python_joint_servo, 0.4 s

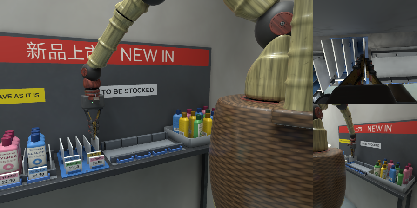R joints -8 45 32 61 0 41 33, 720 101 85, 0 0 -100, -42 -91 0, 3. Torso joints 416. Base. Camera -35 662 368, 58 -80 -16, -81 -59 0
arm.servo_j([-0.145, 0.780, 0.566, 1.071, -0.002, 0.719, 0.577])
arm.gripper.move(0.003)
torso.move(0.416)
base.move(0.000, 0.000, 0.000)

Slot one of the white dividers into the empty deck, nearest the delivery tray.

arm.servo_j([-0.080, 0.615, 0.612, 1.215, -0.002, 0.696, 0.513])
arm.gripper.move(0.000)
